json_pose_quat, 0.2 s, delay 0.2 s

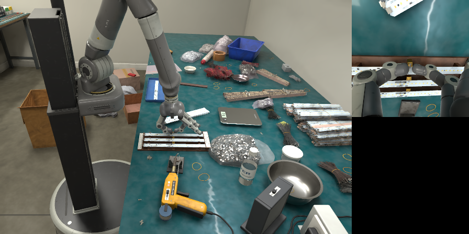R 368 -192 26, 8 -2 -100, 95 -29 9, 5, tips 0 -15 157, 30 123 159, 0 14 160, -30 125 157. Base. Camera 40 -1093 727, 30 79 -54, 95 -32 5
{"arm": {"position": [0.368, -0.192, 0.026], "rotation": [0.034, 0.801, 0.597, 0.027], "gripper": 0.005, "thumb": [0.000, -0.015, 0.157], "index": [0.030, 0.123, 0.159], "middle": [0.000, 0.014, 0.160], "ring": [-0.030, 0.125, 0.157]}, "base": [0.000, 0.000, 0.000]}

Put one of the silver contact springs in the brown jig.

{"arm": {"position": [0.368, -0.192, 0.025], "gripper": 0.000, "thumb": [0.000, -0.011, 0.158], "index": [0.030, 0.125, 0.157], "middle": [0.000, 0.009, 0.160], "ring": [-0.030, 0.124, 0.157]}}
